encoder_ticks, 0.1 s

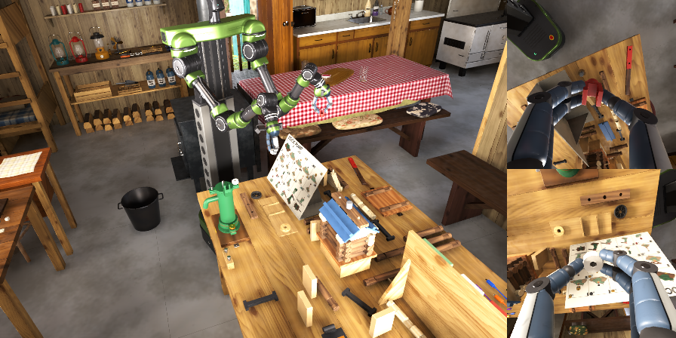R joints -15 40 88 -20 -93 -155, 697 -94 358, 0 -1 -100, -95 30 0, 20, tips 0 -18 144, 12 20 146, -12 18 146. L joints 13 23 124 -24 -110 -161, 521 370 371, 0 1 -100, 67 74 1, 18, tips 0 18 144, 12 -17 145, -12 -17 145. Torso joints 719. Base. Camera 1907 -929 1190, -73 43 -54, 54 84 -7
1879,2507,3050,1817,995,282,20,0,-18,144,12,20,146,-12,18,146,2196,2307,3462,1779,795,215,18,0,18,144,12,-17,145,-12,-17,145,719,0,0,2048

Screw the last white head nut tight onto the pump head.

1873,2509,3046,1813,995,286,5,0,-12,142,12,11,143,-12,14,145,2203,2307,3458,1785,799,213,4,0,-5,134,12,3,137,-12,4,135,719,5,-54,2001
